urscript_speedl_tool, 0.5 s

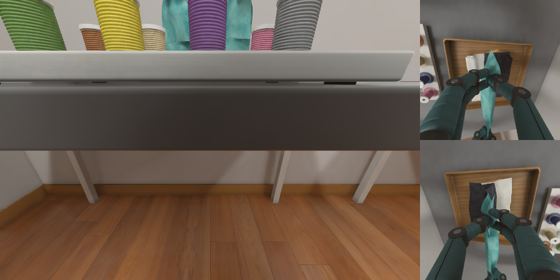R 80 -195 433, 0 98 17, 2 17 -98, 0, tips 0 -5 146, 12 5 147, -12 6 146. L -90 -198 430, 1 98 18, -1 -18 98, 0, tips 0 4 146, 12 -8 146, -12 -8 147. Base. Head 0 23. Camera 3, 0 39 92, 100 0 0

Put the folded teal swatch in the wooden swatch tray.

speedl(in_tool([0.000, 0.000, 0.000, 0.00, 0.00, 0.00]), a=5) # right
rq_move(255) # right
set_thumb([0.000, 0.000, 0.000]) # right
set_index([0.000, 0.000, 0.000]) # right
set_middle([0.000, 0.000, 0.000]) # right
speedl(in_tool([0.000, 0.000, 0.000, 0.00, 0.00, 0.00]), a=5) # left
rq_move(255) # left
set_thumb([0.000, 0.000, 0.000]) # left
set_index([0.000, 0.000, 0.000]) # left
set_middle([0.000, 0.000, 0.000]) # left
set_base([0.001, -0.039, 0.001])
set_head([0.00, 0.00])
